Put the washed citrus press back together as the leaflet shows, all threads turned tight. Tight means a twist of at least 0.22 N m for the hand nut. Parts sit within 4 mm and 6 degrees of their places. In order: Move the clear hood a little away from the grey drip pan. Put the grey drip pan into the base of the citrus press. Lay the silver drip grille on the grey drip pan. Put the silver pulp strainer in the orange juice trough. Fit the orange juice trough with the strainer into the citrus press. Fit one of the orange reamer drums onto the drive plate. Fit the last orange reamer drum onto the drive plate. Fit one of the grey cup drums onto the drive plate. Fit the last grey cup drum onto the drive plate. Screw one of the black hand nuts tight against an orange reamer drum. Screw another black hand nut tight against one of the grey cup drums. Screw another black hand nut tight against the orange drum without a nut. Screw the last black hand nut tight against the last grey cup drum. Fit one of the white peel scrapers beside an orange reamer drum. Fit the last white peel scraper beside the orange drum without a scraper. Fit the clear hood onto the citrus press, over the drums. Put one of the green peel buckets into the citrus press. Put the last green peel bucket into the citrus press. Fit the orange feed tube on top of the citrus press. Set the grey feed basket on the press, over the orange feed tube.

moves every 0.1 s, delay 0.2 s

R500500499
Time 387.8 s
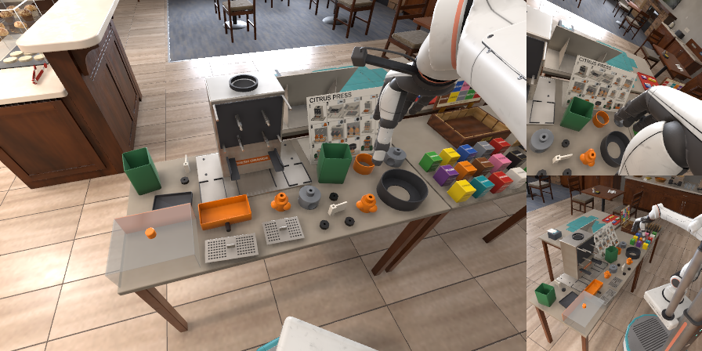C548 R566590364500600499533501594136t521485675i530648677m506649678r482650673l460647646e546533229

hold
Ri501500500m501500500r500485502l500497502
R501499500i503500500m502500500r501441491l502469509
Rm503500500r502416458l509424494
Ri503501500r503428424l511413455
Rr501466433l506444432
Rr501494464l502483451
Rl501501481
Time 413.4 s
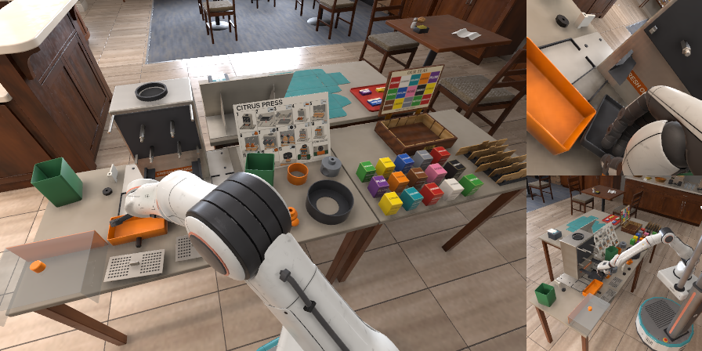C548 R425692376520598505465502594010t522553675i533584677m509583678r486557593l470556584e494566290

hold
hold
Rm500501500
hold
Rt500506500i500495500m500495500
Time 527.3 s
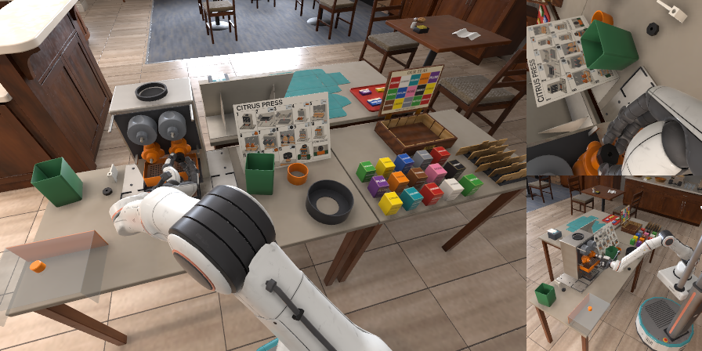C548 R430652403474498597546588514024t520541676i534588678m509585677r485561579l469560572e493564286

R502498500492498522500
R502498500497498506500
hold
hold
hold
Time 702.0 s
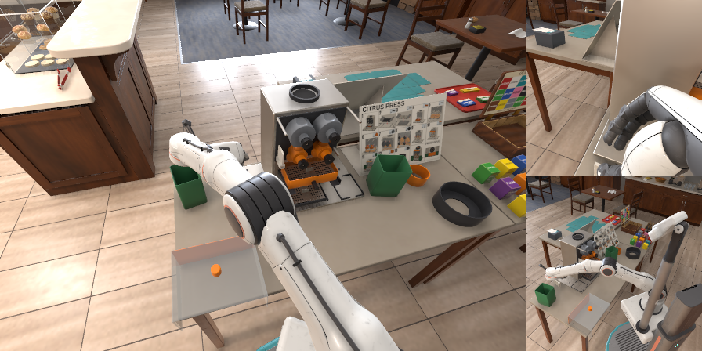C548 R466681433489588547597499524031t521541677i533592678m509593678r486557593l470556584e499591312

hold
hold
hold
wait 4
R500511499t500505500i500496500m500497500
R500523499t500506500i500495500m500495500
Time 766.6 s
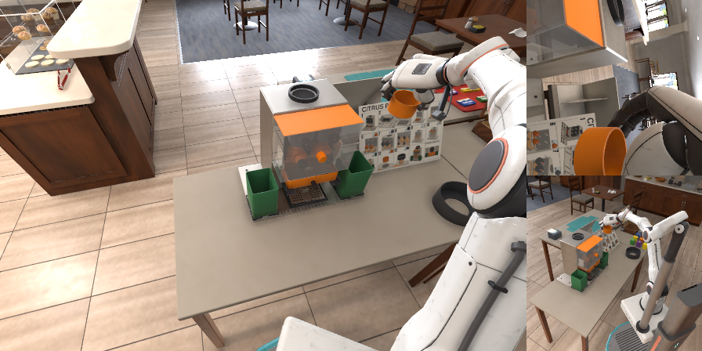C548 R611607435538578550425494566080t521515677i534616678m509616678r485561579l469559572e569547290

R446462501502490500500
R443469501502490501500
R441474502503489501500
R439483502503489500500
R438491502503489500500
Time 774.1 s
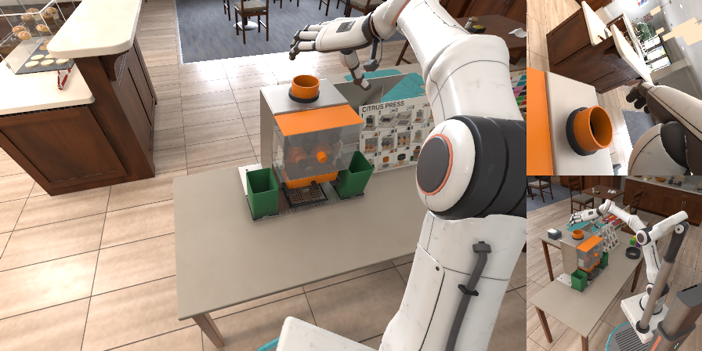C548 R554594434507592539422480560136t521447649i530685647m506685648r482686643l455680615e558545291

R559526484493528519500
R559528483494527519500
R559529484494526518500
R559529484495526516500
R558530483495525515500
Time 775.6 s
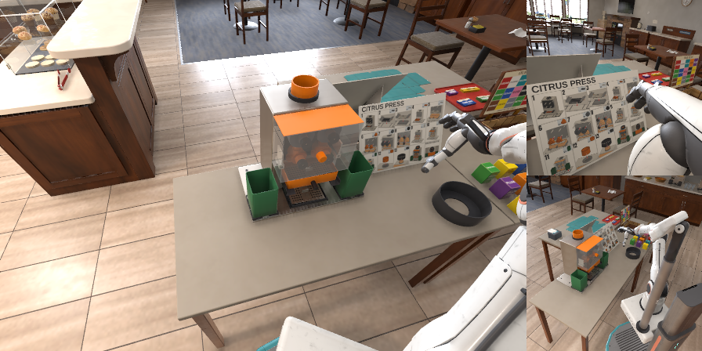C548 R646646409466586538561490578136t521447649i530685647m506685648r482686643l455680615e587553287

R552537484499514504500
R551537484500513504500
R549536485500512503500
R547535486500510501500
R541530488501508500500
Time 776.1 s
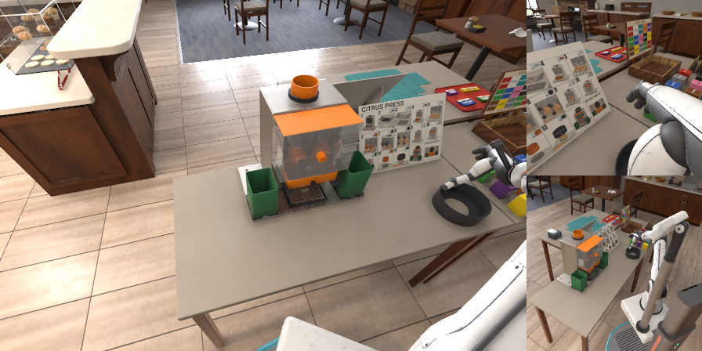C548 R674666401466583545580500560136t521447649i530685647m506685648r482686643l455680615e602566290

R535527490501507500500
R527521493501505499500
R520516494500504498500
R510507497
hold
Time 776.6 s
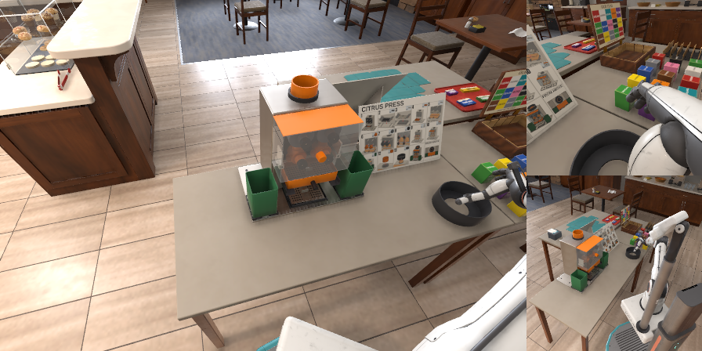C548 R692680395470582549586501551136t521447649i530685647m506685648r482686643l455680615e611579291

hold
hold
hold
R499499500500500500500
R498506500t500505503i500495506m500495506r500495505l502496506
R497518499
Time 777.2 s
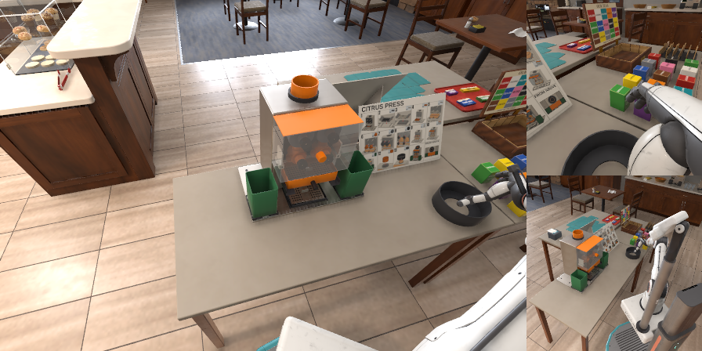C548 R693681395471582549586500551136t521447649i530685647m506685648r482686643l455680615e612580291

R496525498t500505504i500494506m500495506r500496505
R497524498t500506504i500494506m500494505r500496505l501496505
R498520499t500505504i500494505m500494505r500496505l501496505
R499518499t500504504i500495505m500495505r500495505l501496505
R499512500t500503506i500495505m500496505r500494505l502495505
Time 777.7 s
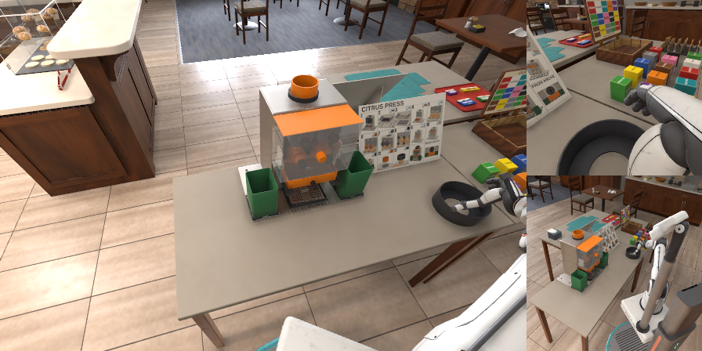C548 R692692395471582549586500551136t521455654i530677656m506678656r482680650l457674623e614585292

Rt500504505i500495504m500495504r500494505l502495505
Rt500504504i500494505m500494505r500495505l501496504
Rt500503502i500494505m500494505r500496504l501497503
Rt500502501r500495504l500496503
Rt500502501i500495504m500495504r500494504l500496504
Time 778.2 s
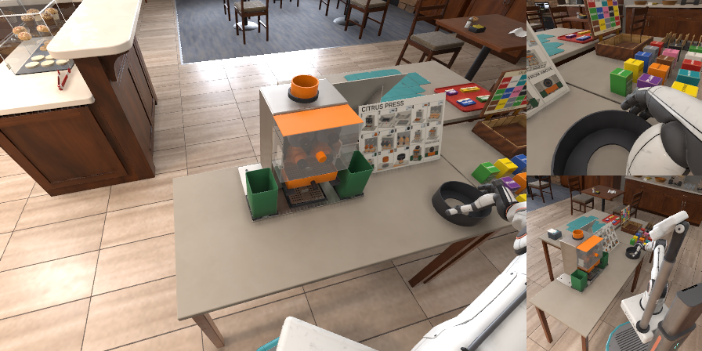C548 R692696395471582549586500551136t521461662i530669663m506669664r483671658l460667630e615587293

Rt500502500i500495504m500495504r500495504l500497503
Rt500504502i500497502m500495504r500495504
Rt500505503i500500499m500495504r500496504l500495504
Rt500505503m500494503r500495504l500494505
R499499499t500502501m500494504r500494504
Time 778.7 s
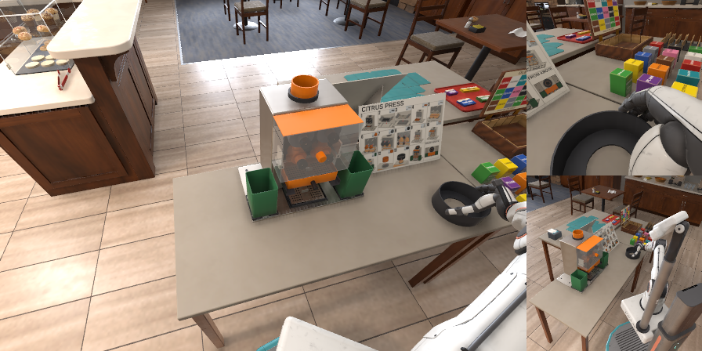C548 R692696395471582549586500551136t521465664i530663668m506662671r483663664l460662635e615587293

Rt500504501i500498501m500498500l500495504
Rt500515505i500492503m500495500
Rt500525508i500487505m500492500
Rt500527508i500485506m500488502
Ri500483506m500486503r500494502l500499500
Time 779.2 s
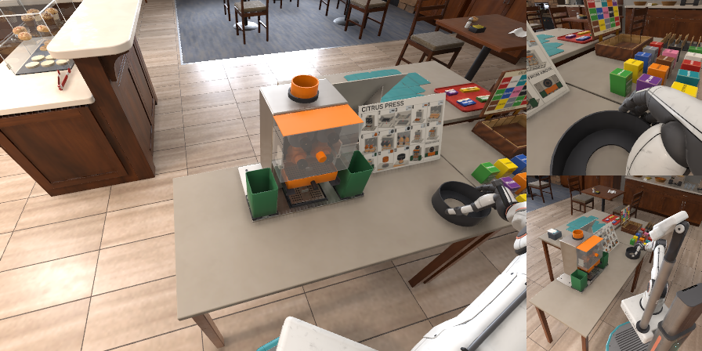C548 R692696395471582549586500551136t522472667i530663667m506661672r483657669l460654641e615587293

Rt499526507i500483507l500498501
R498499500
R497499500t498526506m500486503
hold
hold
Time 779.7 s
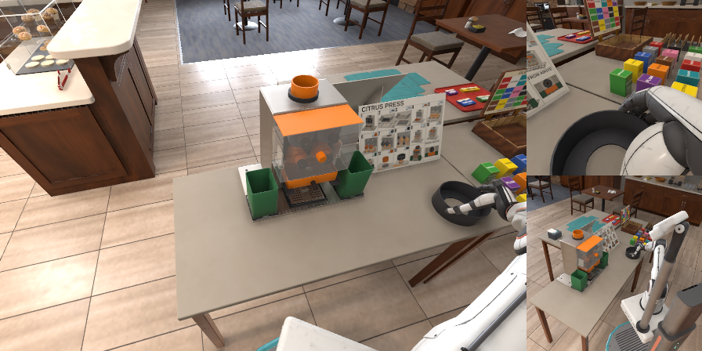C548 R692696395471582550586500550136t522472668i530663668m506660672r482656670l460652642e614587293

hold
R498484500
R496469502t497525506
R492456506501499499500
R485452510501497498500
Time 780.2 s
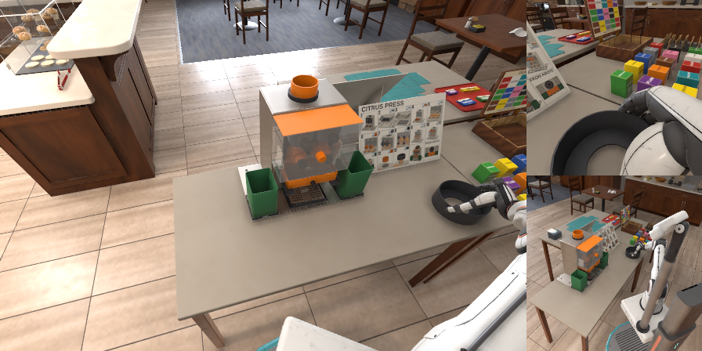C548 R691690396471582550586500550136t522473668i530663668m506660672r482656669l460652642e613583292

R477447515502496497500
R471444518502495497500
R466443519503494497500t497524506r501494502
R463443518503494497500
R460444517503493498500
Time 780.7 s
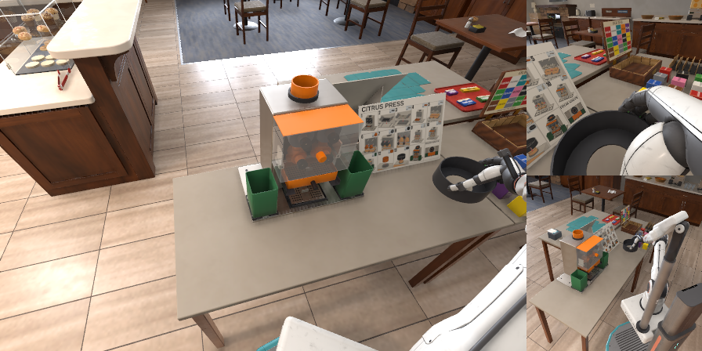C548 R679663404472581551583493556136t521473668i530663668m506660672r482656669l460652642e602566290

R458444516503493498500
R456447514503493498500
R453449513504493498500
R452450512504493498500
R450451511503492498500
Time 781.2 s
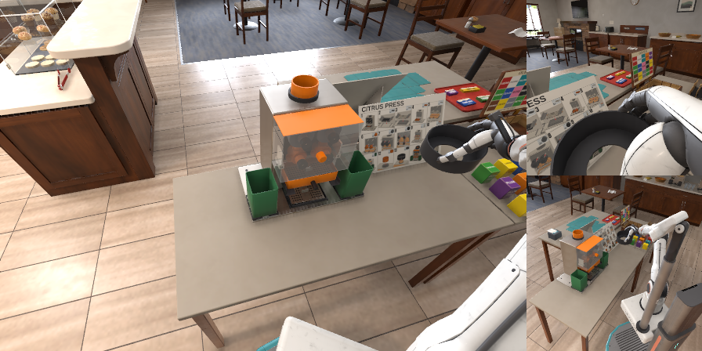C548 R656634412471580553575485564136t521472668i530663668m506660673r482656670l460652642e586551285

R448453510503492499500
R447456510503492499500
R446458509503491499500t498523506m501485503r501494502
R444459508503491500500
R443461507503491500500
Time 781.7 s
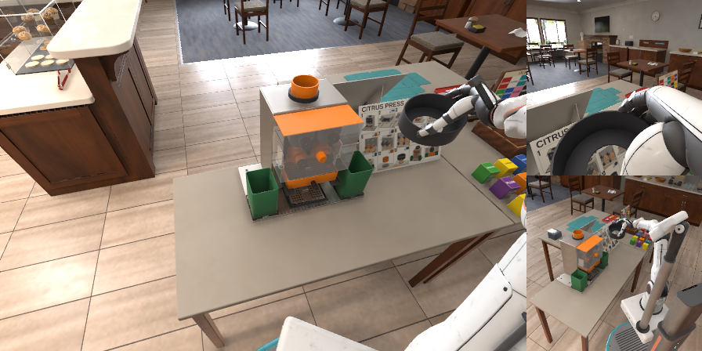C548 R628610418467578553565479573136t521472668i530663668m506660673r482656670l460652642e572541278

R442463507503491500500
R441465507502490501500
R439468508502490501500
R439471509502490501500
R438474510501489502500
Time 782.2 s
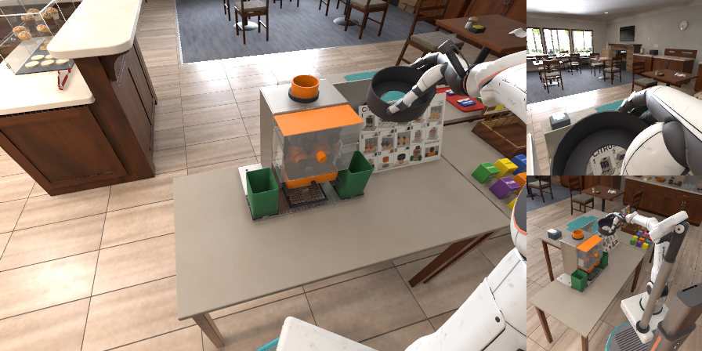C548 R596592423459576550553475581136t521472668i530662668m506660673r483655670l460652642e561537271

R438477511500489502500
R438480513499490502500
R438486516498490503500
R438490518498490503500t498522505i499484505m500486502
R444496518497491502500
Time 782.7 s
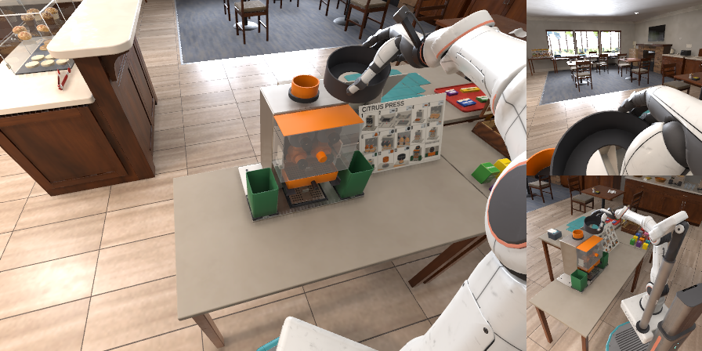C548 R561581429448576540537478590136t521472668i530662668m506660673r483655670l460652642e557537274

R450498516497492502500
R461502514498495502500
R471502511498497502500
R485501506499498502500
hold
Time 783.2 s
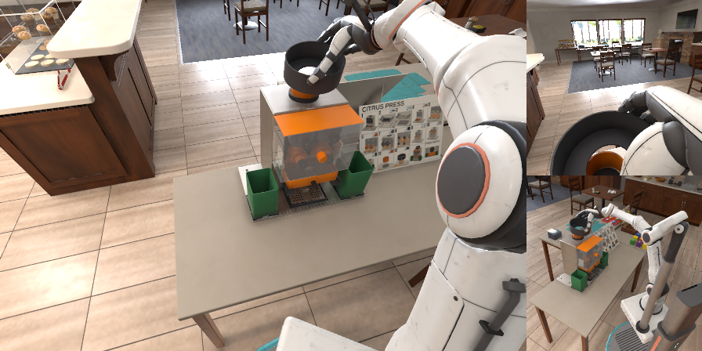C548 R536582437442576528526485595136t521472668i530662668m506660673r482655670l460652642e554541284

hold
R502498498
hold
hold
R502499498
hold
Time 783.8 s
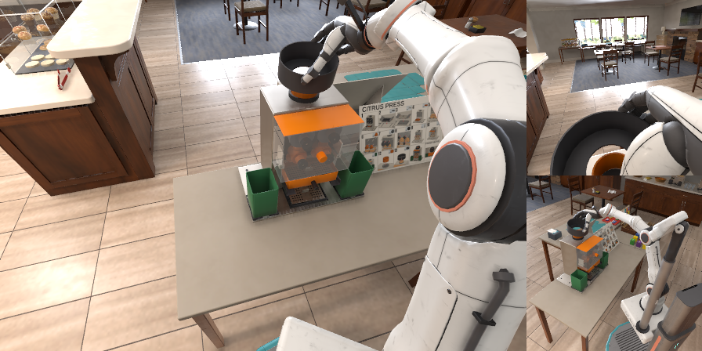C548 R535582438441576528526485596136t521472668i530662668m506660673r482655670l460652642e554541285

R502498498t497520505m500485503r501494502
hold
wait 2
R504503498501500501500
R506508498
R505511499
